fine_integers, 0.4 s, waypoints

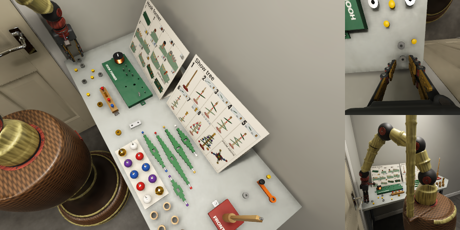R 448 390 49, 1 8 -100, -98 21 0, 40. Base. Camera 289 -555 877, 32 33 -89, 73 -68 1
44803,38957,4944,-19326,23986,811,3999,0,0,0

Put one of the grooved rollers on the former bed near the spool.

44739,38685,2654,-19337,23998,809,0,2,-1,-1
